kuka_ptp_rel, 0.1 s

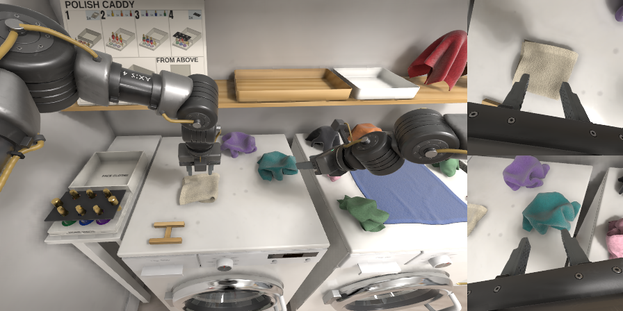R joints 112 56 -121 125 -34 -24 -60, 567 -257 138, 63 35 -70, 48 -88 0, 51. L joints 114 3 -118 95 -69 6 5, 570 78 114, 27 12 -96, 10 -99 -10, 50. Torso joints 703. Base. Head -3 41. Camera 134 -5 557, 75 -4 -66, -5 -100 0

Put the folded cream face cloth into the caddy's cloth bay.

L: PTP_REL {A1 -0.79, A2 0.34, A3 -0.29, A4 0.00, A5 0.63, A6 -0.85, A7 -0.25}
L: GRIP(53.2)
